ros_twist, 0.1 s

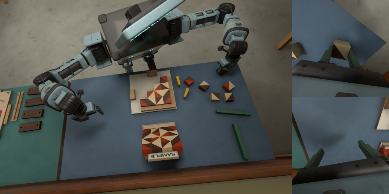R 457 -381 171, -1 0 -100, 0 100 0, 110. L 398 478 42, 0 -1 -100, -7 100 -1, 47. Base. Camera 784 -107 937, -39 5 -92, 32 94 -9

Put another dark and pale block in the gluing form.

right_twist: {linear: {x: 0.000, y: 0.000, z: 0.000}, angular: {x: 0.00, y: 0.00, z: 0.00}}
right_gripper: {position: 0.110}
left_twist: {linear: {x: 0.005, y: -0.012, z: 0.182}, angular: {x: -0.01, y: 0.01, z: -0.08}}
left_gripper: {position: 0.038}
cmd_vel: {linear: {x: 0.000, y: 0.000}, angular: {z: 0.00}}
